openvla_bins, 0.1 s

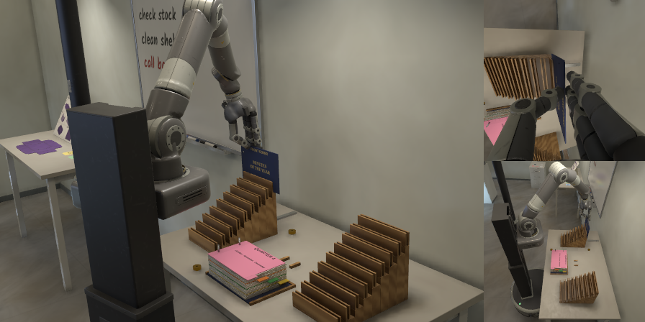R 27 -69 2104, 29 87 40, 81 -45 37, 0, tips 0 -12 175, 30 13 190, 0 12 189, -30 18 191. Base. Camera 861, -6 -96 -28

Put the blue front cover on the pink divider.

127 133 129 128 123 127 1 128 128 128 128 128 128 128 128 128 128 128 128 128 128 128
